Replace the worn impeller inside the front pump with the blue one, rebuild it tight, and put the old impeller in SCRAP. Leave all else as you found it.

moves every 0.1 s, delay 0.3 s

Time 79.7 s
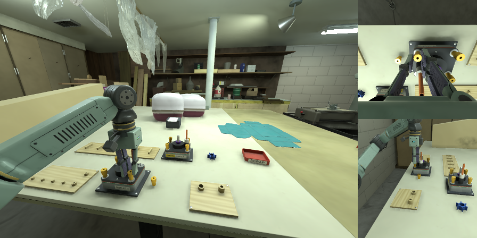C516 R455573332500600500401500512018e413554265

R501500500500446500500e506487492
R501500501500445500500e501498500
R501500501500445500500e500501502
R501500501500446500500e501499500
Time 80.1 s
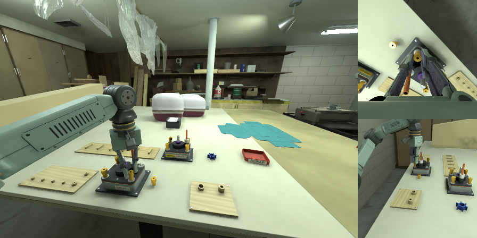C516 R455573332500600500422500438018e416544258

R501500501500446500500e501499500
R501500501500445500500e499502502
R501500501500446499500e499502502
R501500501501446499500e500500500
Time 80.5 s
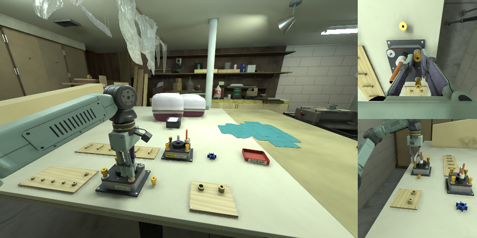C516 R455573332499600500494500400018e417543257

R502500501501446500500e500499499
R501500502501445500500e499501501
R501500502501445500500e499502502
R501500502501445500500e500500500
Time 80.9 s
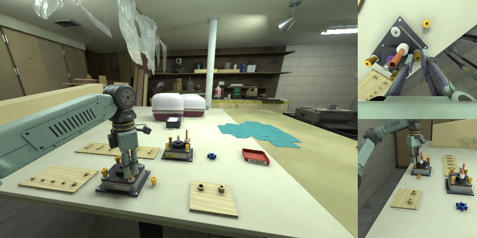C516 R455573332500600500568500427018e417543257

R501500502501445500500e501499499
R501500502501450500500e499503502
R501500502501468500500e498505503
hold
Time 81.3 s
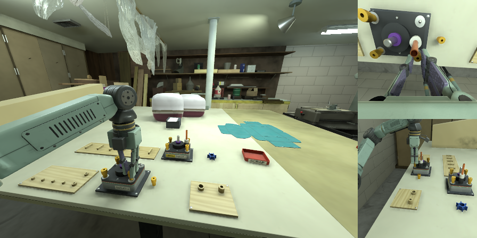C516 R455573332500600499600500502018e417543257

hold
hold
R500500500500500500500
hold
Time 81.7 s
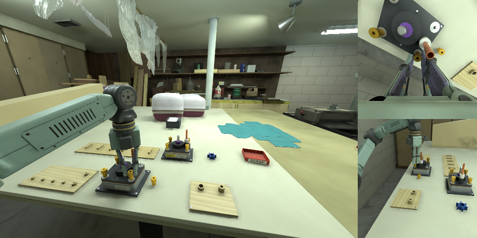C516 R455572332500600500592501539017e416544257

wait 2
R501500501500502500510
R501500502500506500506
R501500501500524500500
R500500500500543500500
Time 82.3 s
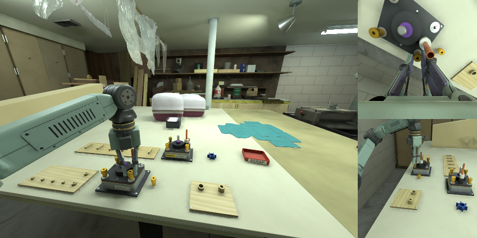C516 R455572332500600499592501539018e416544257

R500500500500552499500e492522515
R500501500500554500500e495514509
R500500500500554500500e497510507
R500500500500553500500e498506505
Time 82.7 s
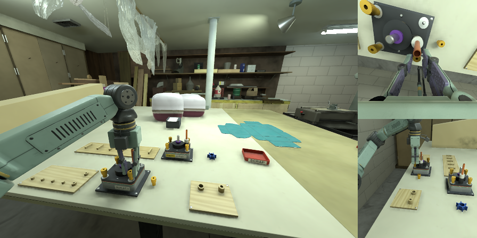C516 R455572332500600500600500495024e414548261

R500500500500554500500e499503502
R500500499500553500500e500500500
R500500500500553500500e500500500
R500500500500554500500e500500500
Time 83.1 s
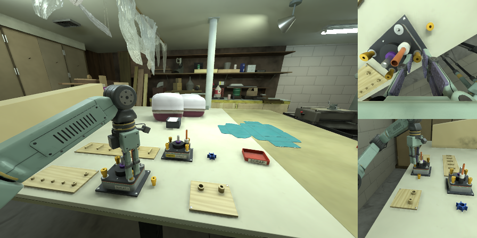C516 R455573332500600500564500423024e413554264

R500500500500554500500e501499500
R500500500500553500500e501499500
R500500500500554500500e500499500
R500500500500553500500e500500500
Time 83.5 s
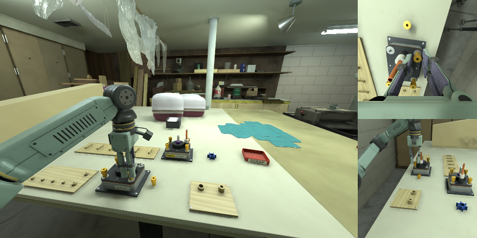C516 R455572332500600500489500401024e413554264

R500500500500554500500e500500500
R500500500500554500500e500500500
R500500500500553500500e500499500
R500500500500550500490e500500500
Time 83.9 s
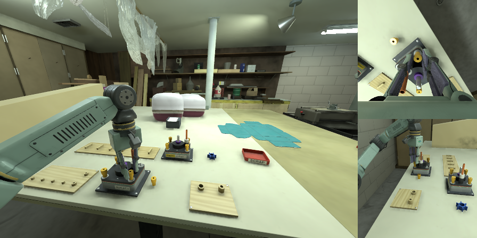C516 R455572332500600500420500441024e413553264

R500500500500532500500
R500500501500511500500e501498499
R500500501500481500500
R501500501500457500500
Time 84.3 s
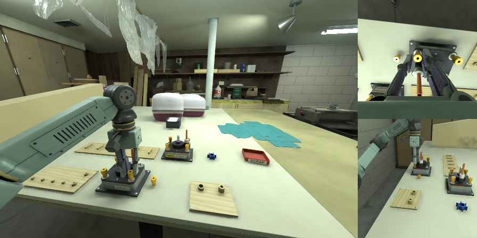C516 R455572332500600500401500512022e413553264

R501500501500447500500
R501500501500446500494
R501500501500445500500e507484490
R501500501500446501500e502496498
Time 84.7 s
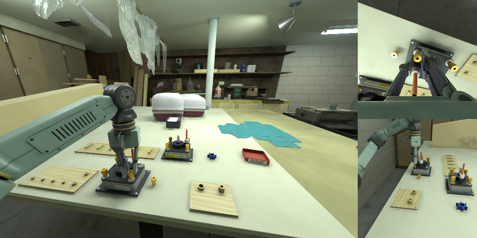C516 R455572332500600500403500475018e414549262

R501500501500445501500e500500501
R501500501500445500500e501499500
R501500501501445500500e499502501
R501500501501445500500e498504502
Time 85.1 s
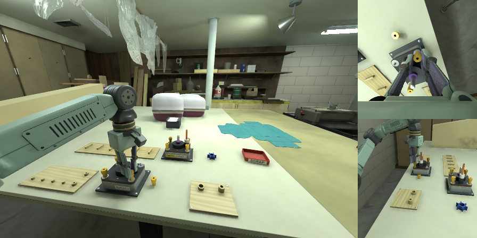C516 R455572332500600500453499412018e417543257

R501500502500445500500e499503503
R501500501501446500500e499502502
R500500501501445500500e499500499
R500500501501445499500e500499499
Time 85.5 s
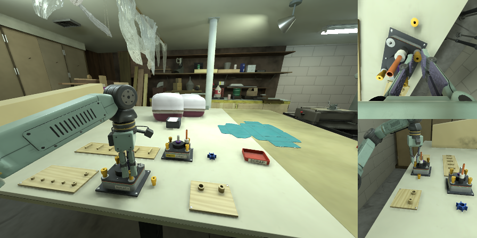C516 R455572332499600499534500406018e417543258

R501500501501446500500e500501500
R501500501501446500500e500502501
R501500501500446500500e500500500
R500500501500449500500e500500500
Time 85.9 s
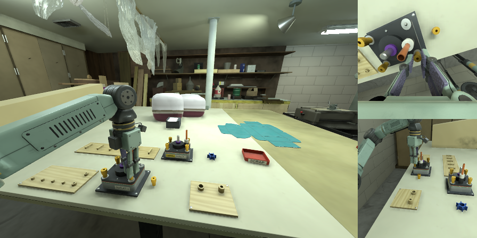C516 R455573332500600500592500461018e416544258

R500500501501469500500
R500500501501488500500
hold
hold
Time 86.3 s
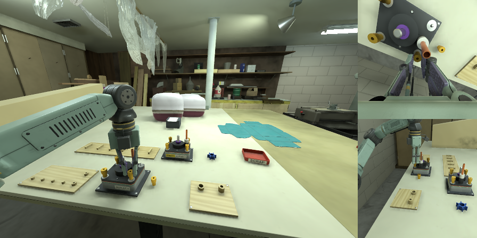C516 R455572332500600499594500535018e416544258

R501500501500501500510
R501500501500506500505
R501500500500525500500
R500500499500544500500
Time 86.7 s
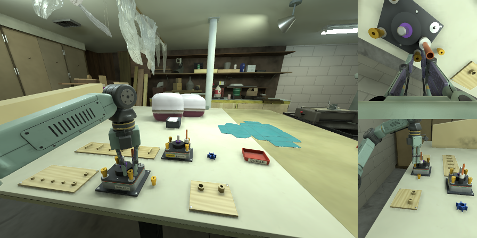C516 R455572332500600500592500539018e417543257

R499500500500552500500
R500500501500553500500e495514510
R500500500500553500500e497509507
R500500499500554500500e498506505
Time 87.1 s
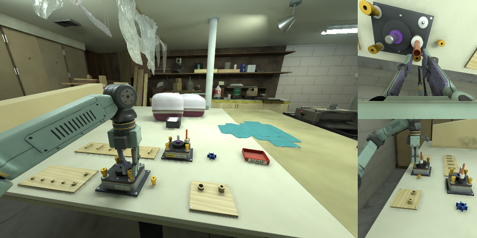C516 R455572332500600500600500494023e415548260

R500501500500554500500e499503502
R500500500500554500500e500500500
R500500500500553500500e500500499
R500500500500553500500e500500499
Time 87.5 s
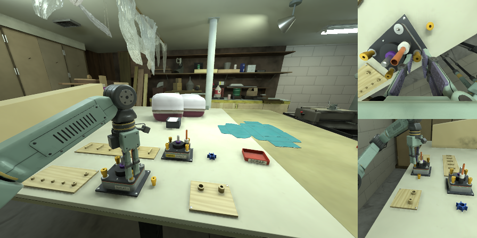C516 R455572332500600500564500423023e413553264

R500500500500555500500e500500500
R500499500500554500500e500499500
R500500500500554500500e500500500
R500500500500554500500e500500499
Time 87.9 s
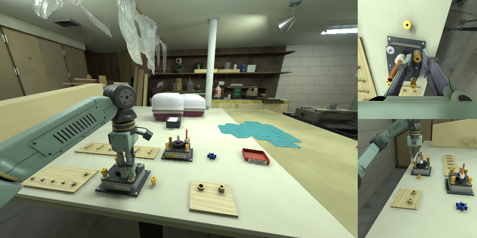C516 R455572332500600500489500401023e413553264

R500500500500553500500e501499501
R500500500500554500500e500500500
R500500500500554500500e500500501
R500500500500551500491e500500500
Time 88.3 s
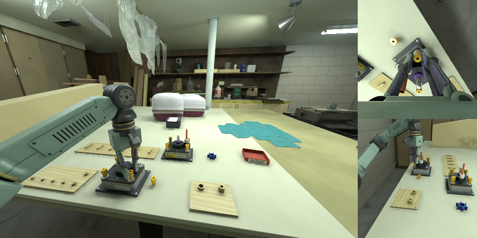C516 R455572332500600500420500441023e413553264

R501500501500533500500
R501500501500510500500e501498499
R501500501500481500500
R501500501500457500500
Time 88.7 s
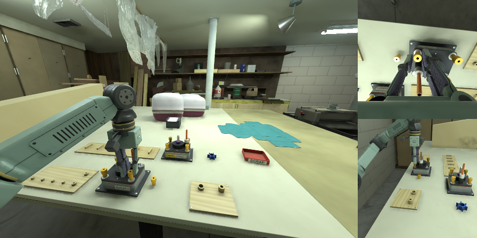C516 R455572332500600500401500512020e413553264

R501499501500447500494e510474482
R501499501500446500500
R501499501500445500500e505489493
R501499501500445500500e500500501
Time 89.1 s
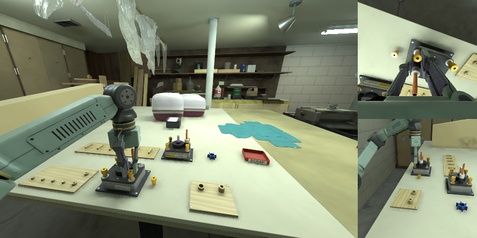C516 R455572332500600500403500475018e414549262

R501499501500444500500e499503503
R501499501500446500500e499502502
R501498501500446500500e500499501
R501498501500445500500e501498500
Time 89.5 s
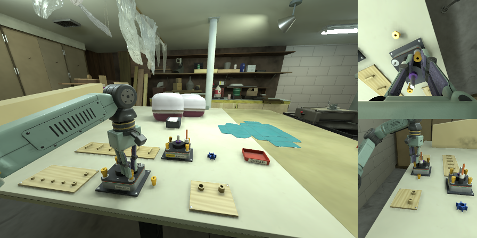C516 R455572332500600500454500411018e417543257

R501498501500445500500e500500501
R501498501501444500500e500501501
R501498501501444500500e501499500
R501498501501445500500e501498500
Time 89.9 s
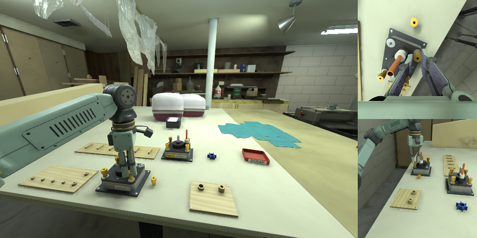C516 R455572332500600499533499405018e416544258

R501498501501445500500e500500501
R501497501501444500500e500500502
R501497501500445500500e502498500
R501497501501449500500e502498500
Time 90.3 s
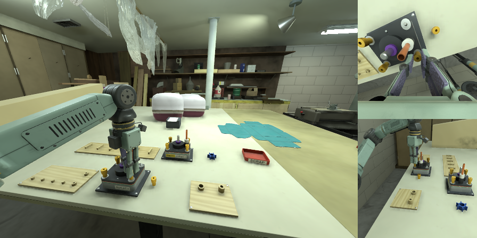C516 R455572332500600499592500461017e416544257

R501497501501468501500
hold
R501497502500498500500
hold
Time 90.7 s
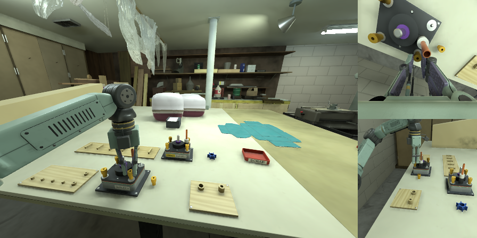C516 R455572332500600500594500535017e417543257

R501497502501500500500
R500500500500500500500
hold
hold
hold
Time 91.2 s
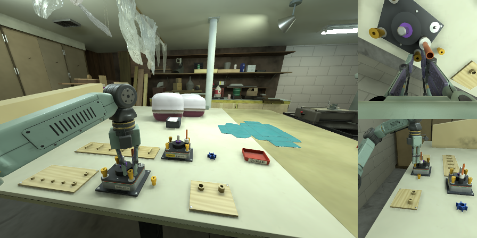C516 R455572332500600499592501539017e417543257

R501499501501501500510
R501498501501506500506
R501497501501524500500
R501499500500543500500
R500501500500552500500
R500501500500554500500e493520515
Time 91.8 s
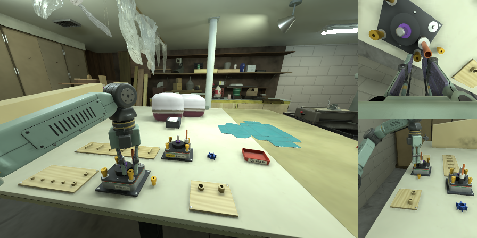C516 R455571332500600500595500531024e417543257

R500501500500554500500e497510508
R500500500500554500500e500502502
R500500500500554500500e501499500
R500500500500553500500e500500500
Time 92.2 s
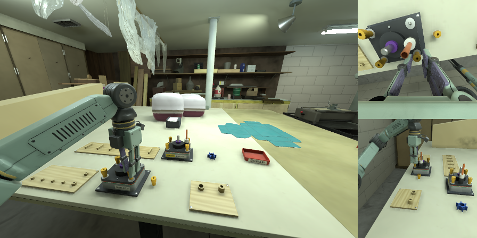C516 R455572332500600500589500455024e413552264

R500501500500553500500e500500500
R500501500500554500500e500500500
R500500500500554500500e500500500
R500500500500554500500e500500500
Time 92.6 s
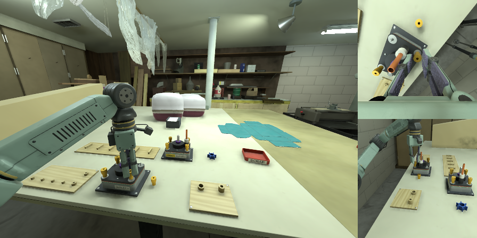C516 R455571332500600500529500404024e413553264

R500500500500554500500e500500500
R500500500500554500500e500500500
R500500500500554500500e500500500
R500501500500553500500e500500500
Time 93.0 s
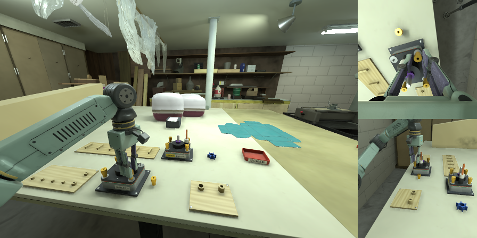C516 R455572332500600500450500413024e413553264

R500501500500553500500e500500500
R500500500500549500490e500500500
R500500500500532500500
R500500501500509500500e501498499
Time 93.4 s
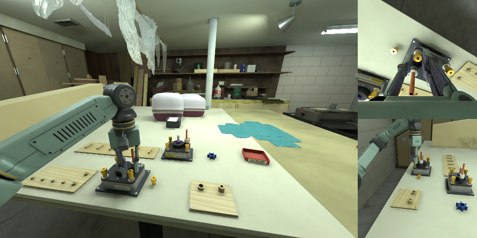C516 R455572332500600500402500478024e413553264

R501500501500481500500
R501500501500457501500
R500500501500447501494
R500499501501445500500e507481486
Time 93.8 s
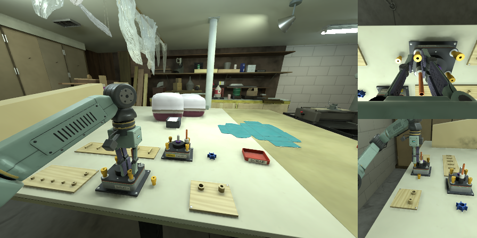C516 R455572332500600500401500511018e413553264

R500499501501446500500e504489492
R500500501500446500500e502496497
R500500501500445500500e500501500
R501499500501445500500e499502501
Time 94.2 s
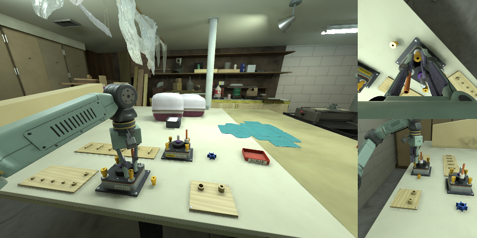C516 R455572332500600500421500438017e416544258

R501499500501446500500e500500499
R500499501501447499500e500499499
R500499501500446499500e499501500
R500499501500445500500e499502501
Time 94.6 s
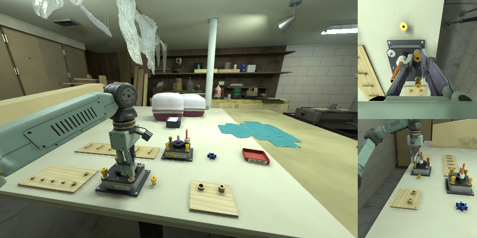C516 R455572332499600500494500400017e417543258

R500500500500445500500e500500499
R501500500501446500500e500499497
R500499500501445500500e499500499
R500499500500446500500e499501501
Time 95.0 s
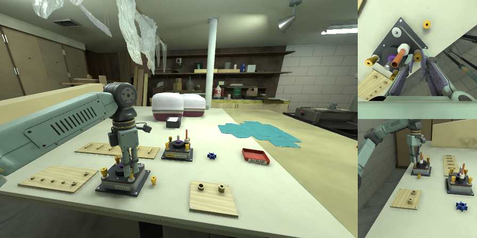C516 R455571332500600499568500427017e417543258

R501500500500446500500e501499500
R501500500500449500500e500500499
R501499500500468500500
R501500500500489500500
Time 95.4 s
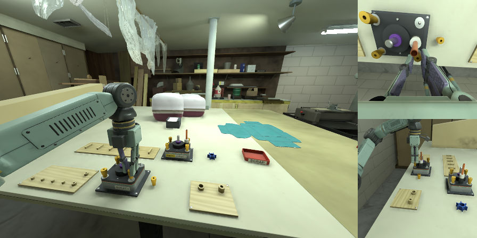C516 R455571332500600500600500501017e417543258

R501500500
hold
R501498500
R501491500
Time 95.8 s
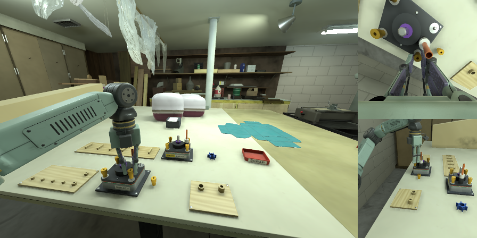C516 R455571332499600500592501540017e417542257

R502484500
R504486499500505499500
R505492497500511500500
R506498497500522500500
R509501496500533500500
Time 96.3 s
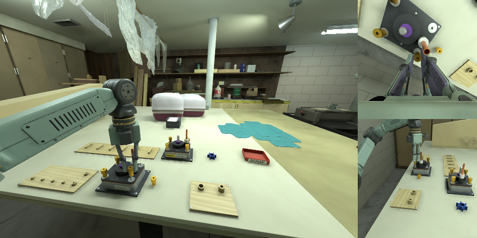C516 R455568332500600500592500539017e418541258

R513503495500541500500
R515504494500545500500
R516504493500547500500e498511511
R516504493499547500500e500504506
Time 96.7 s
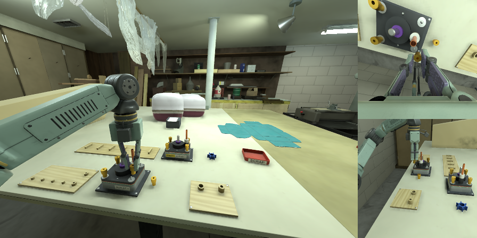C516 R458566331500600500600500507017e417544261

R514504494499544500500e500503506
R511506495500539500500e498506505
R509512496500528499500e497508503
R508518497500517499500e497505497
